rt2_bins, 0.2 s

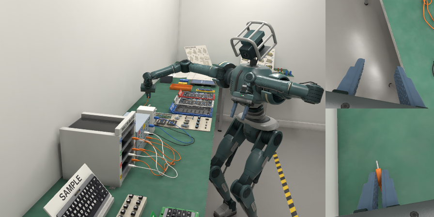R 367 -700 875, -32 -43 -85, -78 63 -3, 8. L 411 270 1028, 48 15 -87, 30 -95 0, 50. Base. Camera 1550 1288 1544, -53 -79 -31, -84 54 4

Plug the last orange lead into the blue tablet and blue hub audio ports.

0 136 131 155 122 128 139 255 128 128 128 128 128 128 140 128 128 128
